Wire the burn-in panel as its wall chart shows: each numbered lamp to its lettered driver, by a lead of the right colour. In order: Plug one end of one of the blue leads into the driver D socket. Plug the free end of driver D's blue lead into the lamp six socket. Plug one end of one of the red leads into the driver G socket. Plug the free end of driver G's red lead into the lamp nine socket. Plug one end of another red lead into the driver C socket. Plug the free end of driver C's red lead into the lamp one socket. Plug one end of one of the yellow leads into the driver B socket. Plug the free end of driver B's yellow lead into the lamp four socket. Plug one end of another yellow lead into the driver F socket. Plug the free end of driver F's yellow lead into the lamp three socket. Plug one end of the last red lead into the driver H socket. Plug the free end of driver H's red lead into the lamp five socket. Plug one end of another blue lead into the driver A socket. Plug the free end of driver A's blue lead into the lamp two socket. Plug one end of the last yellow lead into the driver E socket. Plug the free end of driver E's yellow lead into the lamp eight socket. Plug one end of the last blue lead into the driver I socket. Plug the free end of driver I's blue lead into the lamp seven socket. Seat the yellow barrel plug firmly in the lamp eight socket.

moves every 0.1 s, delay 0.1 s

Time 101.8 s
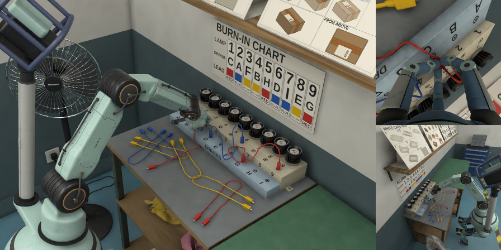C535 R513776639520576562530435570004t500496643i512505645m488505645e446682551

hold
hold
R500505500
R500508500500501500500
R499510501500507500500
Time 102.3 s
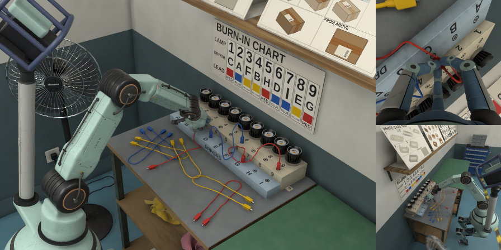C535 R513777638520576562530435570004t500497643i512505645m488506645e446682552

R498511502499513500500
R497512502499516500500
R497513503499515501500
R498509502499509501500
R499508502
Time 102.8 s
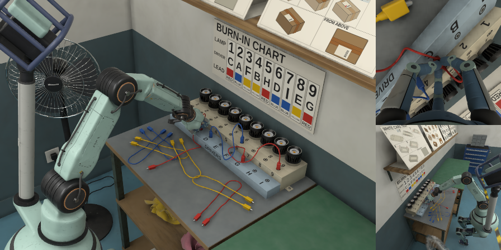C535 R512779638534576556545435561003t500499641i512505645m488508645e442681553

R500504502499501500500
R500500502
R500499501
R500500501
hold
